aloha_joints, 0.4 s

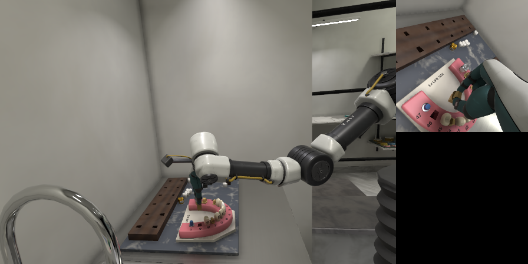R joints 50 7 54 -34 -105 86, 566 -403 124, 0 0 -100, -18 -98 0, 3, tips 16 34 124, 16 59 125, 7 45 63, -10 43 56, -22 42 51. Torso joints 441. Base. Camera 781 280 486, -32 -93 -19, -94 34 -9
[0.876, 0.123, 0.949, -0.591, -1.837, 1.503, 0.03, 0.016, 0.034, 0.124, 0.016, 0.059, 0.125, 0.007, 0.045, 0.063, -0.010, 0.043, 0.056, -0.022, 0.042, 0.051, 0.441, 0.000, 0.000, 0.000]

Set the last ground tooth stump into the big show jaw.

[0.947, 0.060, 0.737, -0.612, -1.808, 1.702, 0.00, 0.017, 0.044, 0.121, 0.018, 0.049, 0.122, 0.007, 0.045, 0.063, -0.010, 0.043, 0.056, -0.021, 0.041, 0.051, 0.441, 0.000, 0.000, 0.000]
